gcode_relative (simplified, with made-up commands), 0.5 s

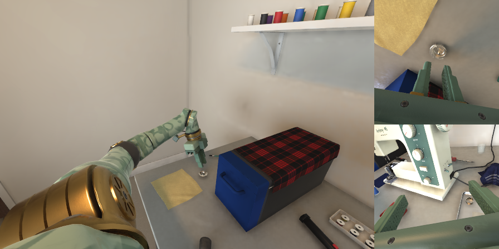R 296 -452 157, 79 55 -26, 57 -82 0, 106. L 468 563 69, 17 -29 -94, 86 52 0, 20. Base. Head 63 27. Camera 145 81 555, 41 79 -46, 89 -46 0

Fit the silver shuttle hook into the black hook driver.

T2 G91 G1 X0.1 Y-0.7 Z-3.0 A-0.1 B0.0 C0.5 S9.3
